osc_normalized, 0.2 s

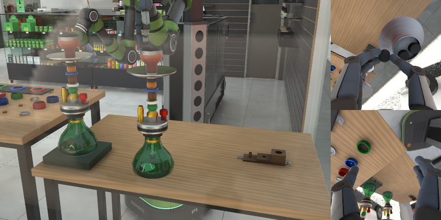R 466 -122 982, 2 17 -98, -100 9 0, 126, tips 0 -72 145, 12 71 146, -12 71 147. L 560 544 1158, -1 1 -100, 44 90 0, 18, tips 0 17 145, 12 -19 147, -12 -19 147. Base. Camera 1227 1457 1277, -61 -73 -31, -77 64 0

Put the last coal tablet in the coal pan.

[0.000, 0.003, 0.000, 0.000, 0.000, 0.000, -1.00, 0.000, 0.000, 0.000, 0.000, 0.000, 0.000, 0.000, 0.000, 0.000, -0.002, 0.144, 0.011, -0.010, 0.003, -0.005, 0.94, 0.000, 0.000, 0.000, 0.000, 0.000, 0.000, 0.000, 0.000, 0.000, 0.000, 0.000, 0.000]
